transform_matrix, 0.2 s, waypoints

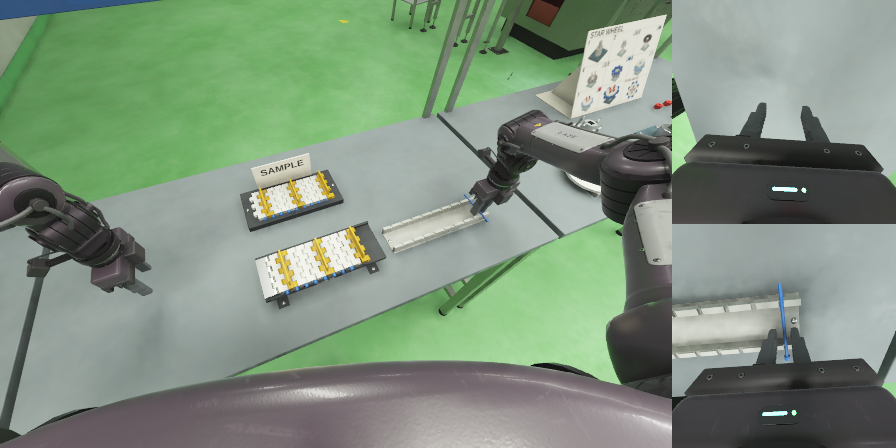R 575 -473 32, 0 0 -100, 28 -96 0, 19. L 395 396 112, 0 0 -100, 95 32 0, 50. Base. Camera 128 -6 665, 56 -5 -83, -8 -100 0
right matrix: 0.959 0.284 0.002 0.575 0.284 -0.959 -0.003 -0.473 0.001 0.004 -1.000 0.032; gripper: 0.019
left matrix: -0.323 0.947 -0.001 0.395 0.947 0.323 0.004 0.396 0.004 0.001 -1.000 0.112; gripper: 0.050
base: 0.000 0.000 0.000

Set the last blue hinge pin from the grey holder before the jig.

right matrix: 0.959 0.284 0.003 0.575 0.284 -0.959 -0.004 -0.473 0.002 0.005 -1.000 0.033; gripper: 0.000
left matrix: -0.323 0.947 0.000 0.394 0.947 0.323 0.005 0.396 0.004 0.001 -1.000 0.112
